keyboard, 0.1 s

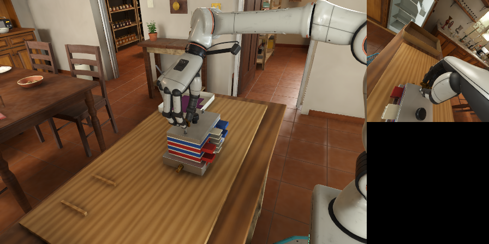R -15 368 622, -1 100 -1, -69 -1 -72, 11, tips 22 50 176, 34 83 177, 9 83 178, -15 61 79, -31 60 72. Base. Camera 566, -3 52 85, 100 5 0

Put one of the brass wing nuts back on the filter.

> d1 f5 x11
